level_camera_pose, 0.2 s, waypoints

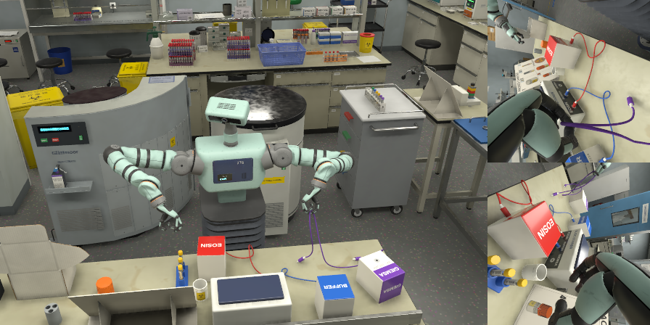R -312 1176 1472, -9 88 -46, 98 0 -20, 19, tips 14 17 90, 14 62 92, 5 36 62. L 280 1168 1573, 25 86 -45, 96 -15 25, 0, tips 12 -37 91, 16 -42 92, 6 -38 52. Base. Camera 1427, -1 50 87, 100 1 0
R422794618491588454598500480019t500500500i500500500m500500500 L570792643525586455596485525000t500500500i500500500m500500500 B500500500

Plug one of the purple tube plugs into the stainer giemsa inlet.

L555795642524586454596486525000t507478481i506521481m500499500 B500499500
